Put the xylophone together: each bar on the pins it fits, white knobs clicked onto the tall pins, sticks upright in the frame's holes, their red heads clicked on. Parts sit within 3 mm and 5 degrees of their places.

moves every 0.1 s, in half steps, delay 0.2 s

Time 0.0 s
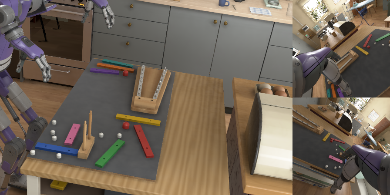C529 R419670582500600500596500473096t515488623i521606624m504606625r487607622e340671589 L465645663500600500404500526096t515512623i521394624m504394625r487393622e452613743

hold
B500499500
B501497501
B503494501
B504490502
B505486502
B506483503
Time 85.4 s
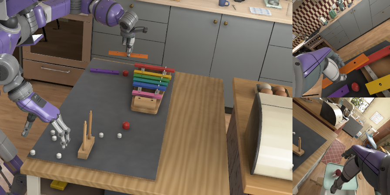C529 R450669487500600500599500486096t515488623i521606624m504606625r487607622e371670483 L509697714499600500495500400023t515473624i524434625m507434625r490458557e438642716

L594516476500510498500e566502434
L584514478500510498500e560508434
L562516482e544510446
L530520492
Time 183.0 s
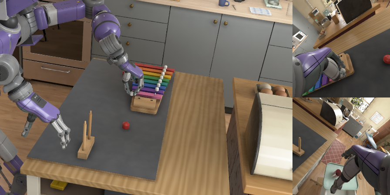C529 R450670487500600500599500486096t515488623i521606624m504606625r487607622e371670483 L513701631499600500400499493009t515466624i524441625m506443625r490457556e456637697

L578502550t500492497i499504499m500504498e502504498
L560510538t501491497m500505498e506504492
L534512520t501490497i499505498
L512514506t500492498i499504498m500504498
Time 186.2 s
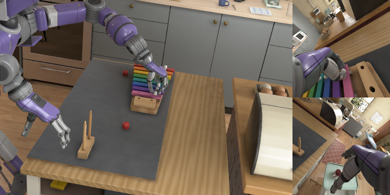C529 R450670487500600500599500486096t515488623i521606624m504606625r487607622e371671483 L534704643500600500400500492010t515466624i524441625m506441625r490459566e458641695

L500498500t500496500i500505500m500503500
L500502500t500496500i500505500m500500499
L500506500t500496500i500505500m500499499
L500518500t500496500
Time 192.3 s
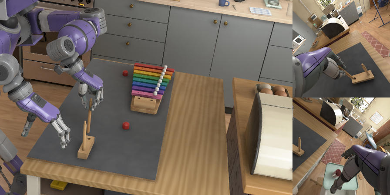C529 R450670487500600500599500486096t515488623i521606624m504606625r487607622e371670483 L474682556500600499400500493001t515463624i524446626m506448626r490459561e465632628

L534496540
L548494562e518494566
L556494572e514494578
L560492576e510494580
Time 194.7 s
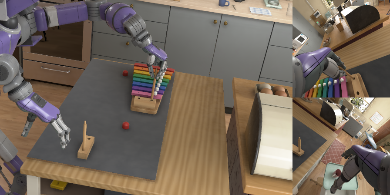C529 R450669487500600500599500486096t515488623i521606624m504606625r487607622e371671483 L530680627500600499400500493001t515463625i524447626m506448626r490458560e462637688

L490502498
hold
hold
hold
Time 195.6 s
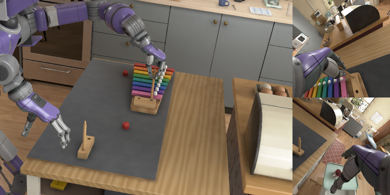C529 R450670487500600500599500486096t515488623i521606624m504606625r487607622e371671483 L529680627500600499400500492001t515463625i524447626m506448626r490458560e461637688

L500512500
L502510500
L502512500
L500500500
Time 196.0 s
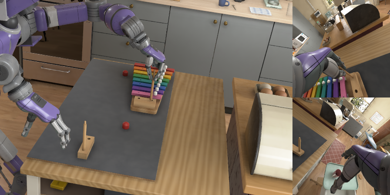C529 R450670487500600500599500486096t515488623i521606624m504606625r487607622e371671483 L529682627500600499400500492000t515463625i524447626m506448626r490458560e462638688

L498498500
hold
hold
hold
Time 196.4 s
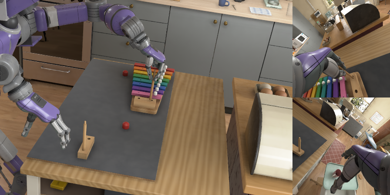C529 R450670487500600500599500486096t515488623i521606624m504606625r487607622e371671483 L529682627500600499400500492000t516463625i524447626m506448625r490458560e462638688

hold
L500498500
L498488500
L498478500
L500486500
L502502500
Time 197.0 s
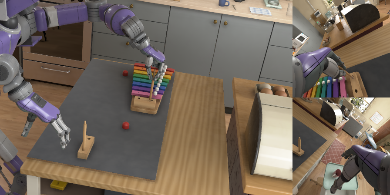C529 R450670487500600500599500486096t515488623i521606624m504606625r487607622e371671483 L529680627500600499400500492000t516463625i524447626m506448625r490458560e461637688

hold
L500502500
hold
hold
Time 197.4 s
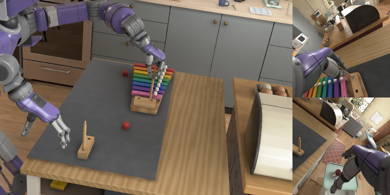C529 R450670487500600500599500486096t515488623i521606624m504606625r487607622e371671483 L529680627500600499400500492000t516463625i524447626m506448625r490458560e461637688

L504502502
L510504502
hold
hold
hold
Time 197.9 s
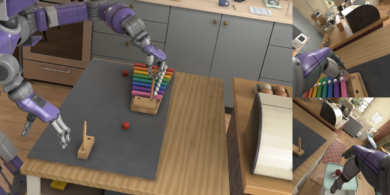C529 R450670487500600500599500486096t515488623i521606624m504606625r487607622e371671483 L530681627500600499400500492000t516463625i524447626m506448625r490458560e462638688

hold
L500500500500502500500
hold
L500504500
L500510500
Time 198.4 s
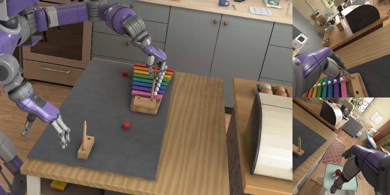C529 R450670487500600500599500486096t515488623i521606624m504606625r487607622e371671483 L530681627500600499400500493000t516463625i524447626m506448625r490458560e462638688

L500512500
L500512500
L498512498
L496512498
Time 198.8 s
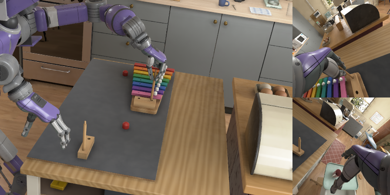C529 R450670487500600500599500486096t515488623i521606624m504606625r487607622e371671483 L530683627500600500400500493000t516463625i524447626m506448625r490458560e462639688

L496510500
L498510500
L498510500
L500512500
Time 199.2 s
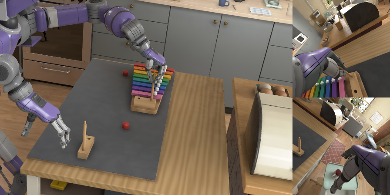C529 R450670487500600500599500486096t515488623i521606624m504606625r487607622e371671483 L529685627500600499400500493000t516463625i524447626m506448625r490458560e462640689

L500512502
L500512500
L500510500
L500510500
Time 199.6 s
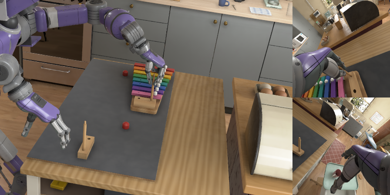C529 R450670487500600500599500486096t515488623i521606624m504606625r487607622e371671483 L529688627500600499400500493000t516463625i524447626m506448625r490458560e462641689

hold
L500502500
hold
hold
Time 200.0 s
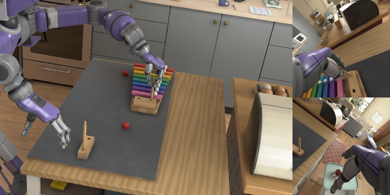C529 R450670487500600500599500486096t515488623i521606624m504606625r487607622e371671483 L529689627500600499400500493000t516463625i524447626m506448625r490458560e462642689

Lt500496498i499502499m500501499r500500501
Lt499501499i500497500m500495500r500501503
Lt499506500i501491500m500489500r500501505
Lt499508500i501490500m500488500r500501505
Li499492500
Lt500503500
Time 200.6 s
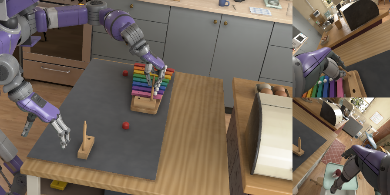C529 R450670487500600500599500486096t515488623i521606624m504606625r487607622e371671483 L529689627500600499400500493010t515466624i525441626m506441625r490459564e462642689

Li499499500
hold
L500486500
L500460500e498474498
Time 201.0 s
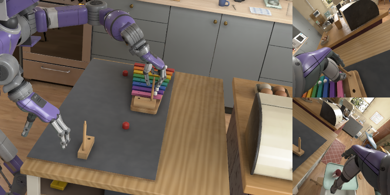C529 R450670487500600500599500486096t515488623i521606624m504606625r487607622e371671483 L529689627500600499400500493020t515471625i524435626m506435625r490460566e462642689

L500430498t500503500i500497500m500497500
L498410498
L488412482500506500500
L472432456500516500500
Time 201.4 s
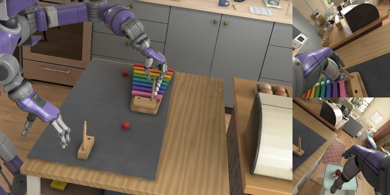C529 R450669487500600500599500486096t515488623i521606624m504606625r487607622e371670483 L529678627500600499400500493023t515472625i524434626m506434625r490460566e461635688

L456460432502524500500
L448492418502528502500e508486474
L446512414500528502500e510496474
L444516412500528500500e512498468
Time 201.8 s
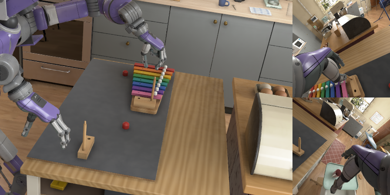C529 R450670487500600500599500486096t515488623i521606624m504606625r487607622e371671483 L522666616500600500400500506026t514474625i524433626m506433625r490460566e463631683

L442516410500530500500
L444516414500530500500
L442516414498530502500
L444516412498530502500e512500452
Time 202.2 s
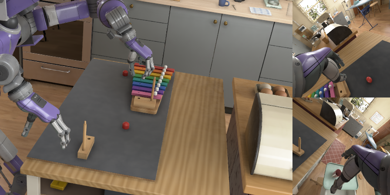C529 R450670487500600500599500486096t515488623i521606624m504606625r487607622e371671483 L510669597500600500404500528026t514474625i524433626m506433625r490460566e466631675

L444514412500530500500
L442514410500530500500
L442514412500530500500
L444516412500530500500
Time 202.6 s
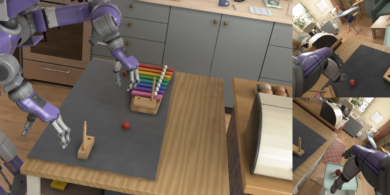C529 R450670487500600500599500486096t515488623i521606624m504606625r487607622e372671483 L497673577500600501413500549026t514474625i524433626m506433625r490460566e468632663

L444516412498530500500e504504434
L444514414498530500500
L444514414500530500500
L444516414500528500500
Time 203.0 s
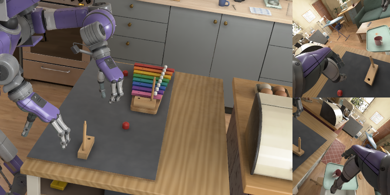C529 R450669487500600500599500486096t515488623i521606624m504606625r487607622e372671483 L485676558500600500426500568026t515474625i524433626m506433625r490460566e469633648

L452520426498524500500
L466524448498518500500
L482520472500510500500
Le498502492
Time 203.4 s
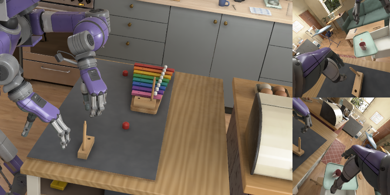C529 R450670487500600500599500486096t515488623i521606624m504606625r487607622e372671483 L473680541500600500441500581026t515474625i524433626m506432625r490460566e468637635

hold
hold
hold
L498518502
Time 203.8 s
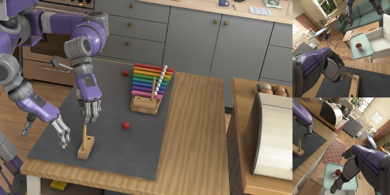C529 R450669487500600500599500486096t515488623i521606624m504606625r487607622e371671483 L472682539500600501444500583026t515474625i524433626m506432625r490460566e467637634

L496536504498500500500
L498542504
L498542504t500496500i500504500m500502500
L498538502t500493500i500506500m500504500e502514502
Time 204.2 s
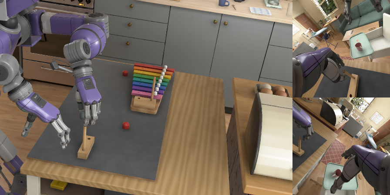C529 R450670487500600500599500486096t515488623i521606624m504606625r487607622e371671483 L471688539500600500443500582026t515474625i524433626m506432625r490460566e468640635

L500534500i500506500m500504500
L500518500t500495500i500506500m500504500
L500506500t500495500i500506500m500504500
Lt500495500i500506500m500504501
